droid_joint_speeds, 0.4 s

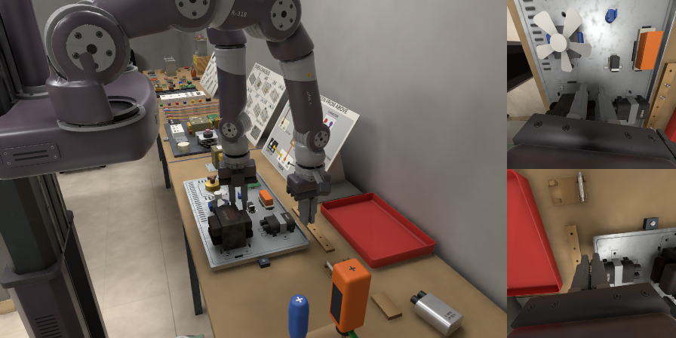R joints -11 70 18 77 0 16 -84, 469 -111 54, 0 0 -100, -100 -8 0, 8. L joints -34 53 42 84 -2 0 -67, 326 9 55, 0 0 -100, 97 -23 0, 19. Torso joints 920. Base. Camera 126 -780 568, 26 85 -45, 95 -31 -3

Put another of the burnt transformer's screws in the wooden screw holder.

[-0.07, 0.97, -1.26, 0.02, -0.01, 0.26, 0.23, 0.95, -0.32, -0.02, 0.21, 0.16, 0.04, -0.36, 0.21, 0.80, -0.004, 0.000, 0.000, 0.000]
